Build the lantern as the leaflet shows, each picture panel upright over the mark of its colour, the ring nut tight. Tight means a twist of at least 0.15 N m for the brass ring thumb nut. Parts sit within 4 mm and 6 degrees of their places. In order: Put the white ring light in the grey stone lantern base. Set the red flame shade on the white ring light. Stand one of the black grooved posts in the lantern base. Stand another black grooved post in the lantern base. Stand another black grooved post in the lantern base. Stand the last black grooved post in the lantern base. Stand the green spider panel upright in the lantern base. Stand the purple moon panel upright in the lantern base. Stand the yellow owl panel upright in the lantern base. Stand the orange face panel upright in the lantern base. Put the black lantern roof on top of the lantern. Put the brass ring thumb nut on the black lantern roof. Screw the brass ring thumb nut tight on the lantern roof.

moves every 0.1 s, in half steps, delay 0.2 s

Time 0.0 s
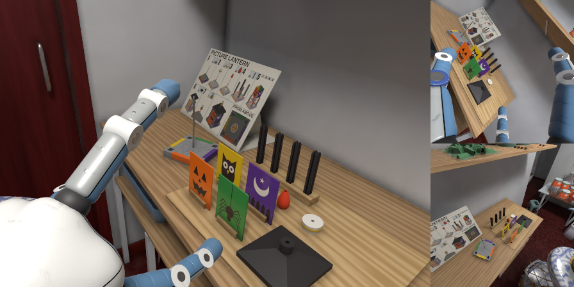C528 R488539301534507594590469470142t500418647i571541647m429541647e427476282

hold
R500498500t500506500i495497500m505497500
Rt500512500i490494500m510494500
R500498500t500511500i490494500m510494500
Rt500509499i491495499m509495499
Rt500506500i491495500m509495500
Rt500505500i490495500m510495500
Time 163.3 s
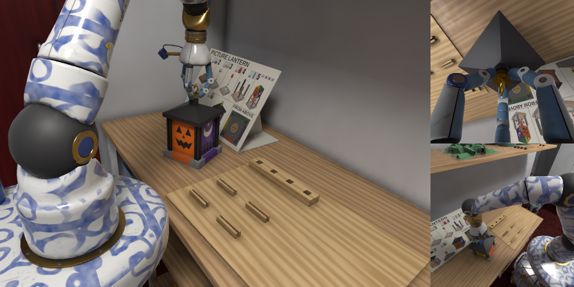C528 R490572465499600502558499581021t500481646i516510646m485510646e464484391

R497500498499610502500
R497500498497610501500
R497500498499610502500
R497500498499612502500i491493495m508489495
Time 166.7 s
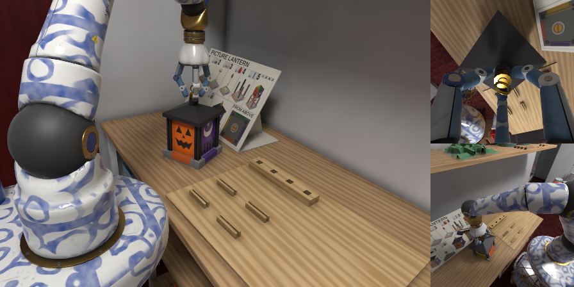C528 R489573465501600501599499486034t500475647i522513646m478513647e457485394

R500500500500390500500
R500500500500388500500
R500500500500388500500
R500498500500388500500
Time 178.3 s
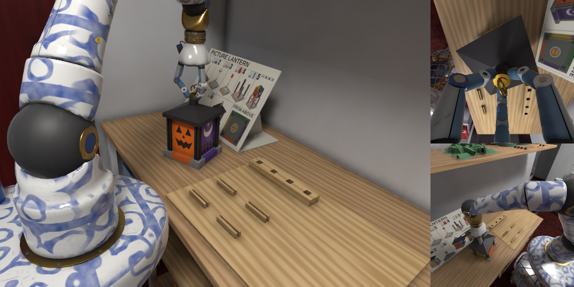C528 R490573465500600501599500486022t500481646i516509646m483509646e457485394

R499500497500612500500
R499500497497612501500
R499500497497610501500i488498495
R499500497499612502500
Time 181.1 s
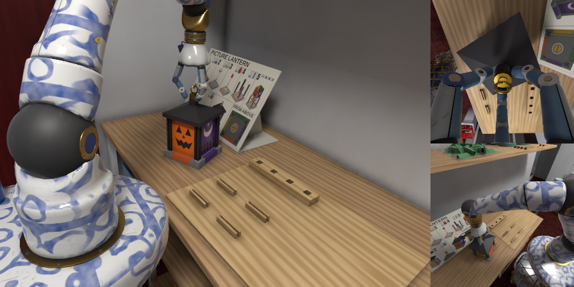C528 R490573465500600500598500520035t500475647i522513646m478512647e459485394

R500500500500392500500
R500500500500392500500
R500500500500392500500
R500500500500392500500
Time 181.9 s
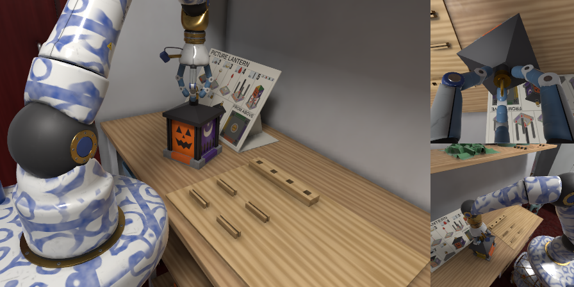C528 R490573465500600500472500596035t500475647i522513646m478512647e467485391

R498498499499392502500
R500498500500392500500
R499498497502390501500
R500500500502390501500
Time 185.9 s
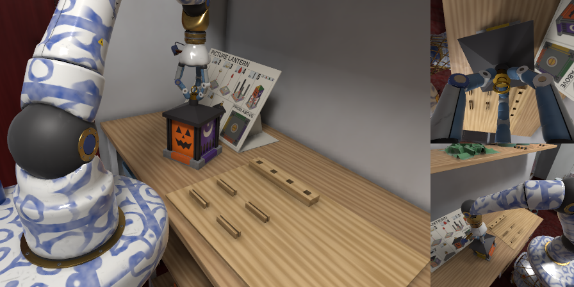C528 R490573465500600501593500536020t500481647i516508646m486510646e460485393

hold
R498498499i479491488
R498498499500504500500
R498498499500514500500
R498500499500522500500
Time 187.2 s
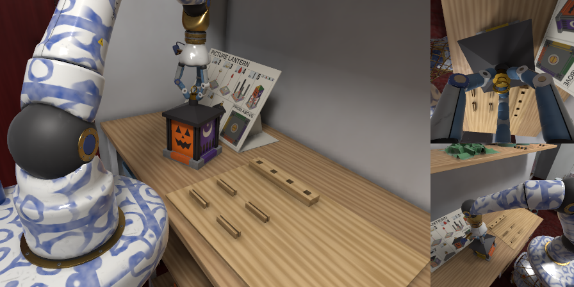C528 R490573465500600500598500521020t500481647i516507646m487511646e460485393

R500498500t500508497i490498496m508491495
R500496500t500499500i500500501m500500501
Ri501501500m499500500
Rt500498500m498500500
Ri501501499m498500499
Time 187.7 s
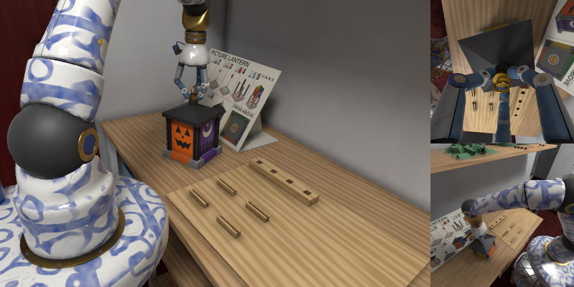C528 R490573465500600500598500521024t500479647i518508647m486513647e460485393

Rt500497499i502502499m497500499
Rt500492499i507505500m490503499
R500500500i507506501m490503500
Rt500495500m492502500
hold
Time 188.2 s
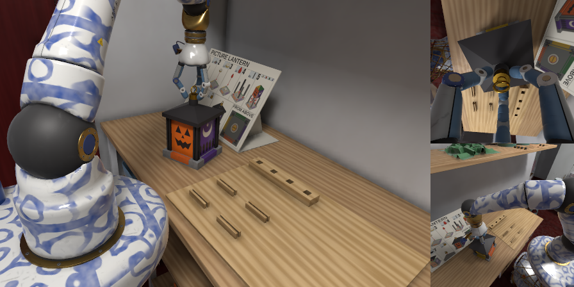C528 R490573465500600500598500520038t500472646i523512646m478515646e460485393

R500488500
R500470500
R500456500
R500450500m500499500
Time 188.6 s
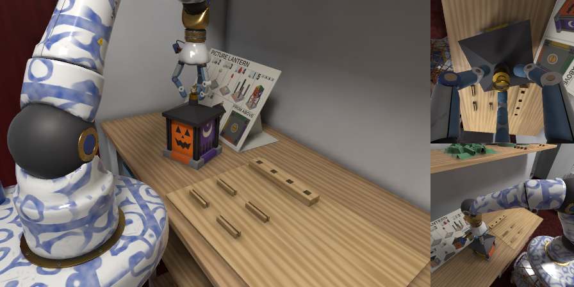C528 R490570465500600500598500520043t500470646i526514647m474516646e459484393

R496452488504500498500
R490458472509500497500
R482462446517500493500
R475466424526500491500
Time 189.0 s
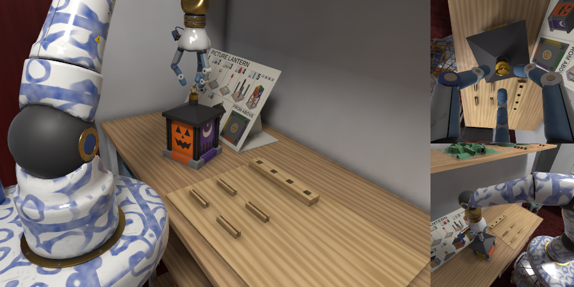C528 R489561462501600504598498520043t500470646i526514647m474515646e458480386

R469466411530500489500
R469466411528500490500
R475474427522500493500
R480486448512500496500
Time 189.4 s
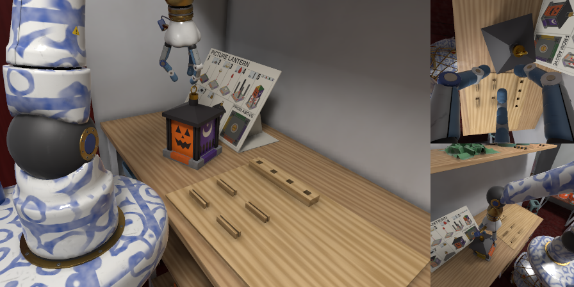C528 R483553444509596526597486518043t500470646i526514647m474515646e451469358

R489494470504500498500
R496500488
hold
hold
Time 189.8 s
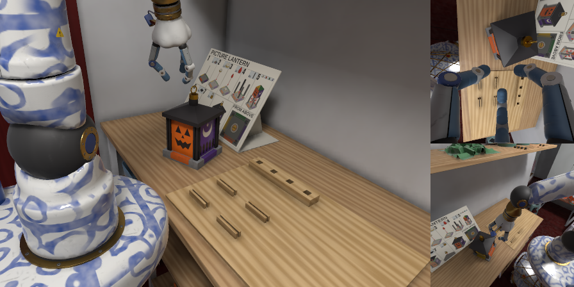C528 R481552439510595530597484518043t500470646i526514647m474515646e449467347

hold
hold
hold
hold
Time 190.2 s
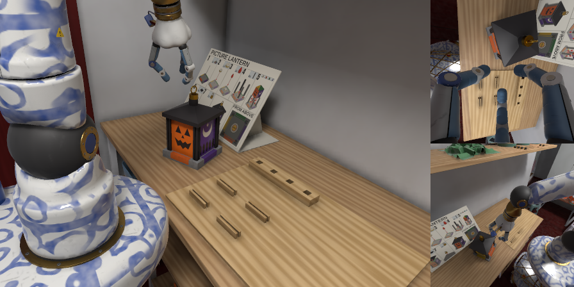C528 R481552439510595529597484518043t500470646i526514647m474515646e449467347

hold
hold
hold
hold
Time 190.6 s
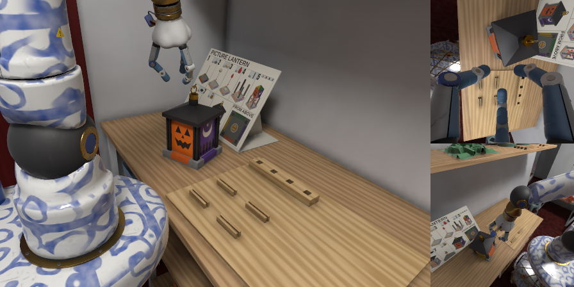C528 R481552439510595529597484518043t500470646i526514647m474515646e449467347

hold
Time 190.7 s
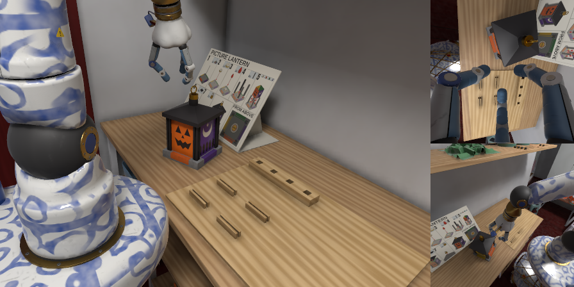C528 R481552439510595529597484518043t500470646i526514647m474515646e449467347

hold
hold
hold
hold
hold
hold
hold
R500498500
done
